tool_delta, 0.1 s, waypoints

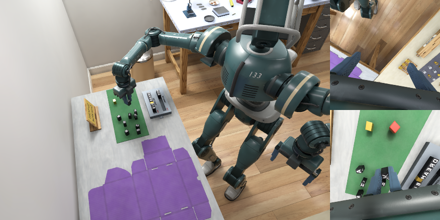R -231 952 861, 0 100 0, 64 0 77, 17. L 387 790 383, 0 100 0, 66 0 -75, 110. Base. Camera 1031, -3 77 64, 100 4 0

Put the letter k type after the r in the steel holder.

R475542500500500418492 L500500500 B500500500
